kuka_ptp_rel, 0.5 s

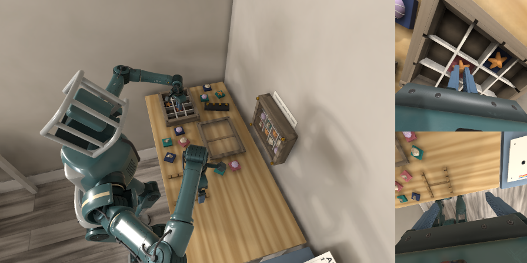R joints 131 53 -102 116 -59 98 -118, 358 -213 321, 0 0 -100, 0 -100 0, 110. L joints 73 74 -86 88 -94 77 -147, 438 465 42, 0 0 -100, -32 95 0, 11. Torso joints 352. Base. Camera 242 -619 1180, 17 60 -78, 96 -28 0

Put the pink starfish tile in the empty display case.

L: PTP_REL {A1 -0.06, A2 -0.07, A3 -0.01, A4 -0.12, A5 -0.02, A6 -0.11, A7 -0.05}
L: GRIP(25.6)
